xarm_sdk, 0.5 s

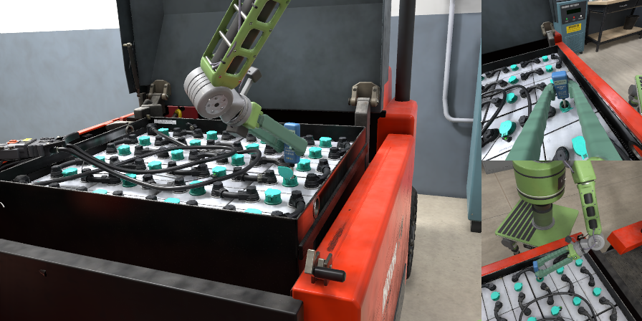R 295 -627 136, -74 -42 -53, -49 87 0, 37. Camera 795 373 449, -33 -89 -30, -93 36 -5
arm.set_servo_cartesian([294.7, -627.4, 135.8, -179.9, -57.8, -150.6])
arm.set_gripper_position(223)

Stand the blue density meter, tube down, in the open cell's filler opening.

arm.set_servo_cartesian([293.5, -628.6, 132.0, -180.2, -57.6, -150.4])
arm.set_gripper_position(303)
